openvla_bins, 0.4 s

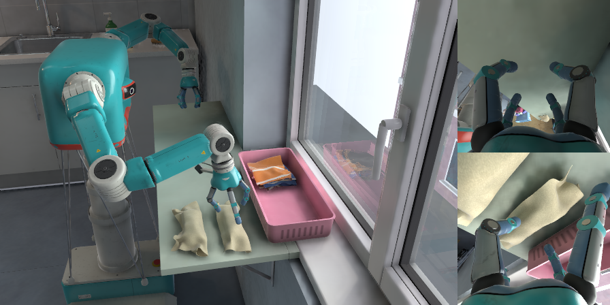R 5 150 1197, 15 86 48, 96 -25 14, 58, tips 0 -36 123, 95 0 110, 0 35 123, -92 0 112. L -169 -208 1848, 5 99 13, 77 -12 62, 69, tips 0 41 123, 42 0 123, 0 -41 123, -41 0 123. Base. Camera 768, -1 -88 -47

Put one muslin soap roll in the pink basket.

132 148 136 129 136 135 124 128 122 129 128 128 128 128 136 129 128 128 128 128 128 128 128 128 128 141 128 128 128 128 128 128 128 128 128 128 128 128 128 128 128
